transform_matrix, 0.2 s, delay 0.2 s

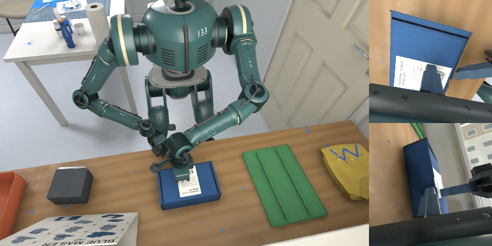R 414 -81 795, 85 52 -14, 16 1 99, 0. L 481 -82 818, 3 0 -100, -100 -1 -3, 0. Base. Camera 820 -127 1576, -61 11 -79, 18 98 0
right matrix: -0.510 0.162 0.845 0.414 0.857 0.006 0.516 -0.081 0.079 0.987 -0.142 0.795; gripper: 0.000
left matrix: 0.014 -0.999 0.032 0.481 -1.000 -0.014 0.002 -0.082 -0.001 -0.032 -0.999 0.818; gripper: 0.000
base: 0.000 0.000 0.000

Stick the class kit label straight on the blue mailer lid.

right matrix: -0.509 0.163 0.845 0.411 0.857 0.006 0.515 -0.079 0.079 0.987 -0.143 0.795
left matrix: 0.013 -1.000 0.019 0.456 -1.000 -0.013 0.004 -0.076 -0.004 -0.019 -1.000 0.826
